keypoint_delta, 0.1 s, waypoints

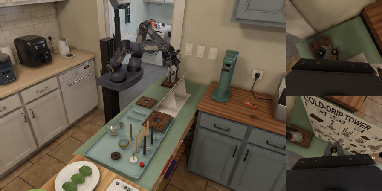R 254 681 1543, 37 93 1, 1 0 -100, 15. L 356 758 1814, 46 85 27, 51 0 -86, 15. Base. Camera 1817, 1 51 86, 100 -2 0

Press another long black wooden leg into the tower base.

R500500500500500486500500515 L508488517493501512508501486 B500500500
